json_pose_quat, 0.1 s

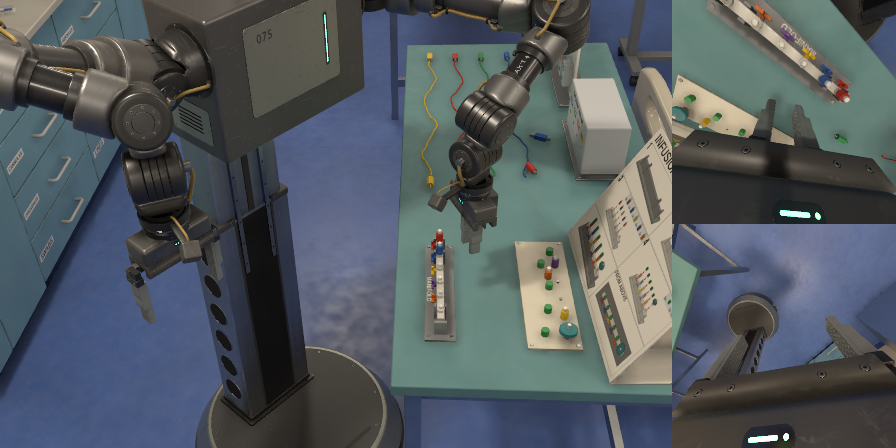R 334 -425 342, 0 0 -100, 0 -100 0, 110. L 412 165 109, 0 0 -100, -89 46 0, 25. Camera 1141 -854 1138, -58 53 -62, 71 70 -6
{"right": {"position": [0.334, -0.425, 0.342], "rotation": [0.000, -1.000, 0.000, 0.000], "gripper": 0.110}, "left": {"position": [0.412, 0.165, 0.109], "rotation": [0.000, 0.521, -0.853, -0.001], "gripper": 0.025}}

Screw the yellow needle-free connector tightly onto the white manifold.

{"left": {"position": [0.464, 0.175, 0.109], "rotation": [0.000, 0.722, -0.692, -0.001]}}
